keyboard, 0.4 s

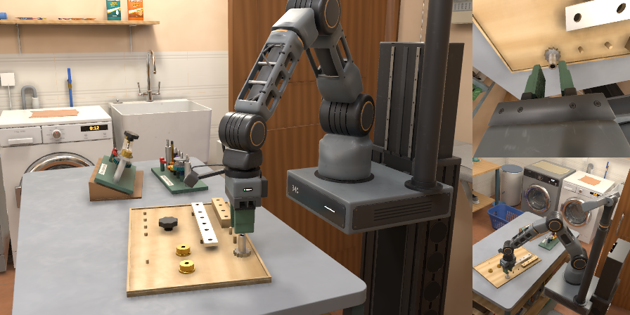R 11 363 913, -1 100 0, -20 0 98, 27. Base. Camera 439, 0 24 97, 100 0 0

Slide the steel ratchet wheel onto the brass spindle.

> d1 f23 w3
